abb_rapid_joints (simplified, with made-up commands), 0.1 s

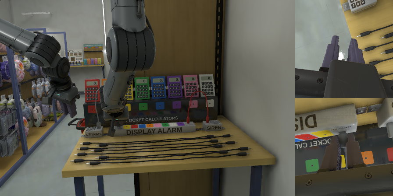R joints -6 13 -69 77 14 -11 7, 238 122 859, 47 64 -60, -80 60 0, 16. L joints -55 0 -45 109 74 -21 -8, 42 146 940, 29 38 -88, 40 -88 -25, 21. Torso joints 668. Base. Camera -306 -734 1185, 62 75 -22, 76 -65 -4
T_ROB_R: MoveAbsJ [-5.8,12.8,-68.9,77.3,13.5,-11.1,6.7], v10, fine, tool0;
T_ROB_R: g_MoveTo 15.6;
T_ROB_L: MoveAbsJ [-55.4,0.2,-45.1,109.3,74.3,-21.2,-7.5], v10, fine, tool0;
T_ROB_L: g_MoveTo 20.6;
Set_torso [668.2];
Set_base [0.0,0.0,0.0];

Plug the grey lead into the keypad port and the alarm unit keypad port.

T_ROB_R: MoveAbsJ [-5.7,12.3,-68.9,75.6,13.3,-11.9,6.7], v100, fine, tool0;
T_ROB_R: g_MoveTo 0.5;
T_ROB_L: MoveAbsJ [-55.5,0.2,-45.2,109.4,74.3,-21.2,-7.6], v20, fine, tool0;
Set_base [-0.1,0.0,0.0];
